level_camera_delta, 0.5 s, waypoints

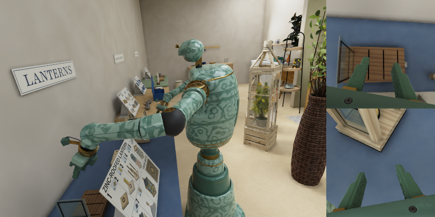R -107 581 1444, -50 76 -41, -64 -1 77, 52. L -390 443 598, -52 85 12, 21 -1 98, 40. Base. Camera 689, -3 33 95, 99 10 0

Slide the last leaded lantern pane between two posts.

R500500500 L479510421500477500500 B500500500
